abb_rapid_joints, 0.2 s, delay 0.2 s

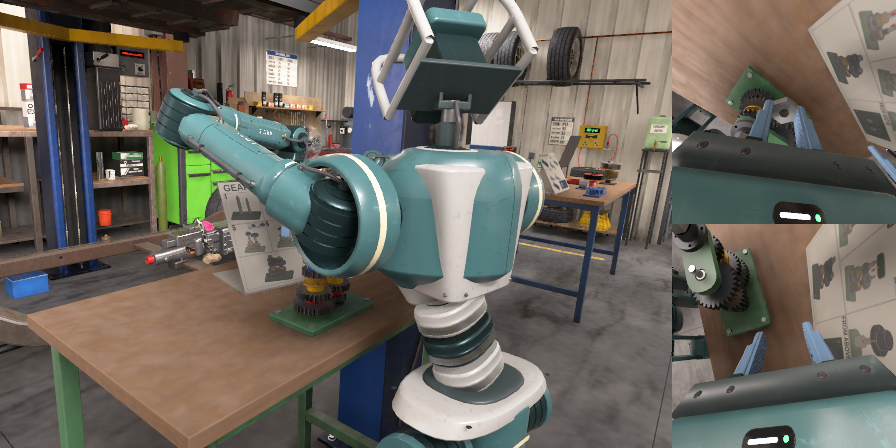R joints 97 54 -95 100 -58 68 -55, 460 -147 1018, -5 57 -82, 100 10 1, 51. L joints 117 22 -105 102 -67 81 113, 416 48 1047, 1 0 -100, 62 -78 0, 29. Torso joints 390. Base. Camera -451 655 1305, 74 -64 -22, -65 -76 4
T_ROB_R: MoveAbsJ [96.8,53.9,-94.7,100.2,-58.3,67.8,-55.0], vmax, fine, tool0;
T_ROB_R: g_MoveTo 51.3;
T_ROB_L: MoveAbsJ [116.5,22.4,-105.0,101.5,-67.2,81.4,112.7], vmax, fine, tool0;
T_ROB_L: g_MoveTo 29.4;
Set_torso [390.4];
Set_base [0.0,0.0,0.0];

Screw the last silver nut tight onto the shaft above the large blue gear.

T_ROB_R: MoveAbsJ [96.7,54.0,-94.8,100.3,-58.3,67.7,-55.0], vmax, fine, tool0;
T_ROB_L: MoveAbsJ [121.7,11.4,-102.4,104.2,-60.7,77.8,139.2], vmax, fine, tool0;
T_ROB_L: g_MoveTo 18.5;
